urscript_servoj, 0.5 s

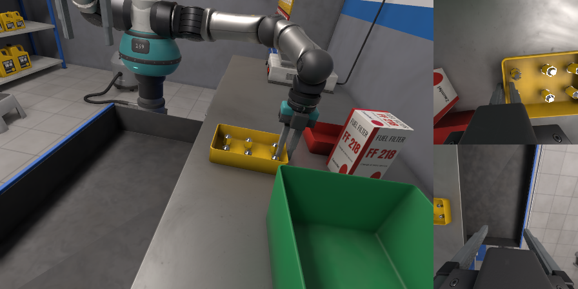R joints 128 2 -106 59 -50 98 -125, 424 41 407, 0 0 -100, 0 -100 0, 80. L joints 112 69 -122 60 103 -84 -12, 399 522 187, -1 -1 -100, 0 -100 1, 15. Torso joints 161. Camera 927 386 533, -83 -6 -56, -16 98 12
servoj([2.2387, 0.0307, -1.8558, 1.0315, -0.8739, 1.7151, -2.1873]) # right
rq_move(0) # right
servoj([1.9526, 1.2037, -2.1292, 1.0513, 1.7911, -1.4732, -0.2057]) # left
rq_move(209) # left
set_torso([0.161])

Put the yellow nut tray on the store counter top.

servoj([2.0944, 1.1546, -2.0485, 0.9557, 1.7378, -1.6994, -0.2424]) # left
rq_move(137) # left
